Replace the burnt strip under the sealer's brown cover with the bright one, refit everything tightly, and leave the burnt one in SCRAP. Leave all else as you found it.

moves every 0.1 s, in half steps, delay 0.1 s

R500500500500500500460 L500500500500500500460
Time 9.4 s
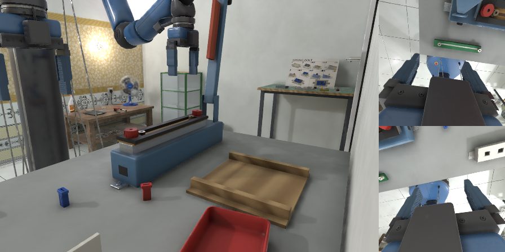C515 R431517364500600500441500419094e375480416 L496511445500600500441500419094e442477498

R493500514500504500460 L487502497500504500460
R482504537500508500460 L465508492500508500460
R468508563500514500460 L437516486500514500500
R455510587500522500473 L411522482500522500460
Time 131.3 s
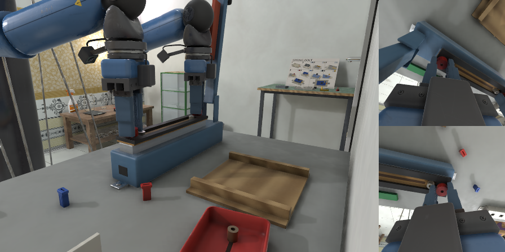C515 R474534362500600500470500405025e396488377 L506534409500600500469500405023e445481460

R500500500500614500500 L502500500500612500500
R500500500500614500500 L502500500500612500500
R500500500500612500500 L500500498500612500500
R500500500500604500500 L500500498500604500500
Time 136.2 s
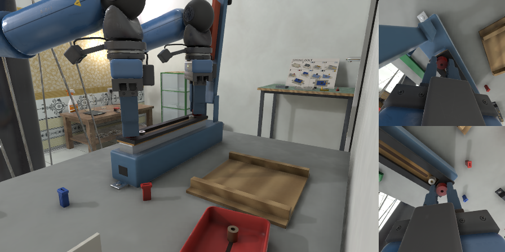C515 R474534362500600500512500401023e396488377 L506534409500600500512500401024e445481460

R500500500500614500500 L500500500500614500500
R500500500500614500500 L500500500500614500500
R500500500500612500500 L500500500500612500500
R500500500500612500500 L500500500500612500500
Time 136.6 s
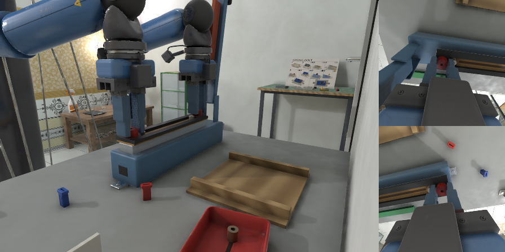C515 R474534362500600500432500426023e396488377 L506534410500600500432500427024e445481460

R500500500500612500500 L500500500500612500500
R500500500500604500500 L500500500500604500500
R500500500500564500500 L500500498500564500500
R500500500500522500500 L500500498500522500500
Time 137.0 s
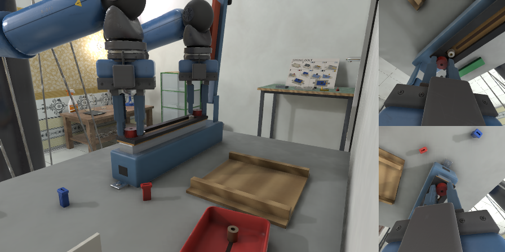C515 R474534362500600500400500501023e396488377 L506534410500600500400500502024e445481460

hold
L500500500
R500500500500500500510 L500500500500500500510
R500500500500496500508 L500500500500496500508
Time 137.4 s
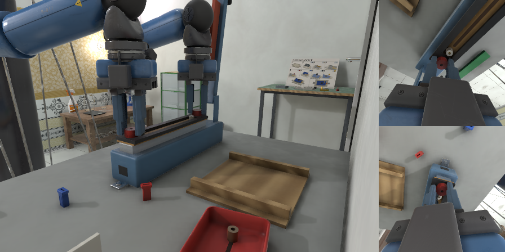C515 R474534362500600500401500511023e396488377 L506534409500600500401500511024e445481460

R500500498500486500500 L500500500500486500500
R500500498500448500500 L500500500500448500500
R500500500500408500500 L500500500500408500500
R500498500500392500500 L500500500500392500500
